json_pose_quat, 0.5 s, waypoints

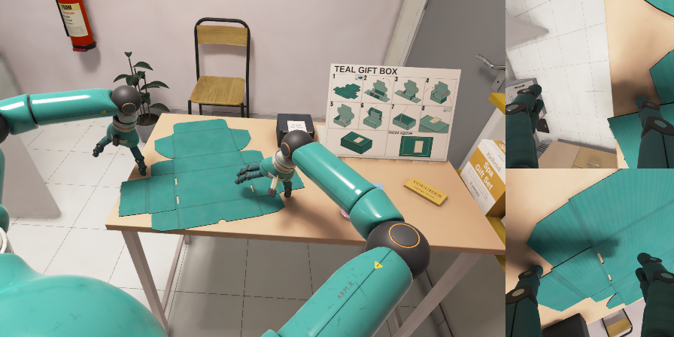R 636 -51 39, 23 39 -89, -30 90 31, 126, tips 0 -75 145, 12 74 147, -12 74 147. L 538 380 39, -6 32 -95, 16 -93 -32, 126, tips 0 74 146, 12 -74 147, -12 -74 147. Base. Camera 26 -269 667, 70 29 -66, 41 -91 4
{"right": {"position": [0.636, -0.051, 0.039], "rotation": [0.143, -0.129, 0.964, 0.181], "gripper": 0.126, "thumb": [0.000, -0.075, 0.145], "index": [0.012, 0.074, 0.147], "middle": [-0.012, 0.074, 0.147]}, "left": {"position": [0.538, 0.380, 0.039], "rotation": [0.163, -0.983, -0.085, 0.014], "gripper": 0.126, "thumb": [0.000, 0.074, 0.146], "index": [0.012, -0.074, 0.147], "middle": [-0.012, -0.074, 0.147]}, "base": [0.000, 0.000, 0.000]}

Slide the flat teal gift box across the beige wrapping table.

{"right": {"position": [0.635, -0.042, 0.036], "rotation": [0.143, -0.139, 0.962, 0.189], "thumb": [0.000, -0.075, 0.146]}, "left": {"position": [0.538, 0.369, 0.035], "rotation": [0.173, -0.982, -0.073, 0.017], "thumb": [0.000, 0.077, 0.145]}}
